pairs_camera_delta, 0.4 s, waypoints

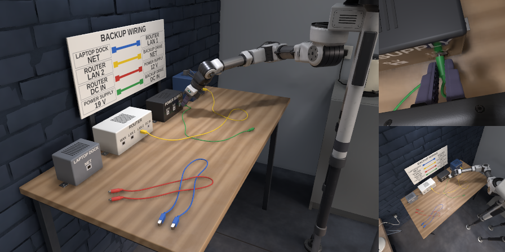R -26 -114 1513, -48 65 58, 45 -38 81, 11. Base. Camera 597, -1 -90 -43

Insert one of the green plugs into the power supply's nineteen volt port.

position x=-15 y=-1 z=+8 rotation rx=+0.4 ry=-0.4 rz=+0.6 grip=-11 | base forward=+0 left=+0 turn_left=+0.0
